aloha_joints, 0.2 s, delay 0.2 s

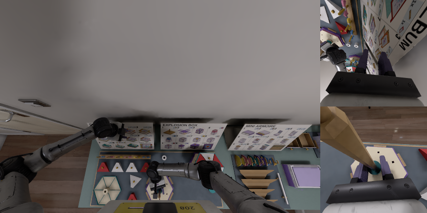R joints 13 5 -98 70 67 -84 61, -19 3 90, -79 -20 -57, -25 97 0, 32. L joints 21 56 -60 121 56 -68 -40, 319 217 280, -3 -30 -95, 100 -9 0, 28. Torso joints 701. Base. Head 0 69. Camera 216 0 995, 36 0 -93, 0 -100 0
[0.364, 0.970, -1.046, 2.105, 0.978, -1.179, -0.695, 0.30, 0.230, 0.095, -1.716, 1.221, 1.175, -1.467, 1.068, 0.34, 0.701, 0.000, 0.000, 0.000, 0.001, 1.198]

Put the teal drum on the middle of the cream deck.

[0.364, 0.970, -1.046, 2.105, 0.978, -1.178, -0.695, 0.30, 0.230, 0.094, -1.716, 1.220, 1.174, -1.466, 1.067, 0.51, 0.701, 0.000, 0.000, 0.000, 0.001, 1.198]
